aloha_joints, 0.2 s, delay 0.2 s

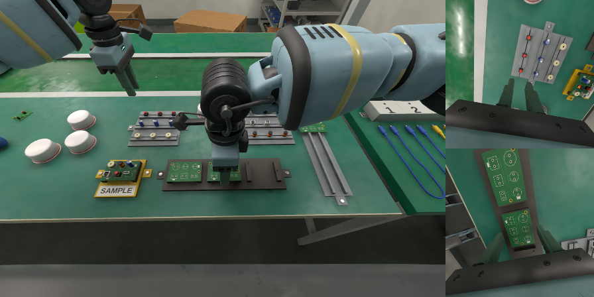R joints 137 15 -100 108 -82 80 1, 432 -4 45, -1 0 -100, 100 2 -1, 68. L joints 129 33 -81 68 88 -101 -54, 648 258 114, 0 0 -100, -100 -1 0, 23. Torso joints 259. Base. Head 0 54. Camera 231 0 398, 58 0 -81, 0 -100 0
[2.254, 0.572, -1.414, 1.185, 1.541, -1.761, -0.945, 0.21, 2.391, 0.256, -1.746, 1.885, -1.423, 1.396, 0.009, 0.62, 0.259, 0.000, 0.000, 0.000, -0.001, 0.948]

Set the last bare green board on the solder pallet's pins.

[2.254, 0.572, -1.414, 1.185, 1.541, -1.761, -0.945, 0.21, 2.412, 0.421, -1.736, 1.884, -1.402, 1.441, -0.155, 0.65, 0.259, 0.000, 0.000, 0.000, -0.001, 0.948]
